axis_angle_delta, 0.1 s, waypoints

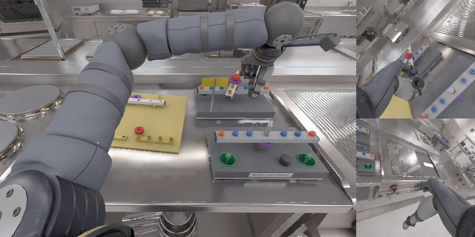R 458 -329 350, 0 0 -100, 100 0 0, 96, tips 15 -12 123, 21 106 124, 4 106 125, -13 107 122, -28 104 102. L 609 187 233, 0 0 -100, -89 -46 0, 26, tips 15 -25 124, 24 -66 125, 6 -65 125, -10 -42 56, -22 -42 51. Base. Head 41 39. Camera 114 56 499, 58 51 -64, 66 -75 0

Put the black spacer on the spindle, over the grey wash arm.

right position: 0.0 0.0 0.0
left position: -0.4 -4.8 -1.6; rotation: -0.33 -0.29 -0.90 1.1; gripper: 1.1; thumb: 0.1 -1.3 -0.3; index: -0.1 0.6 -0.1; middle: 0.0 0.6 -0.2; ring: 0.0 0.0 0.0; little: 0.1 0.1 0.1
base: 0.0 0.0 0.0
head: -0.4 0.0
